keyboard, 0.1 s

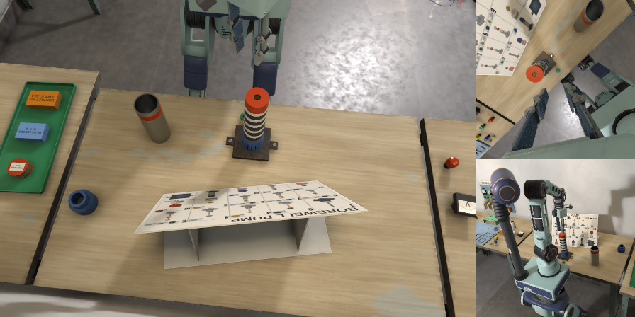R 26 478 448, 5 100 5, -80 1 60, 40. Base. Camera 784, 1 92 40, 100 -1 0

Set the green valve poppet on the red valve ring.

> a2 f18 w7 q4
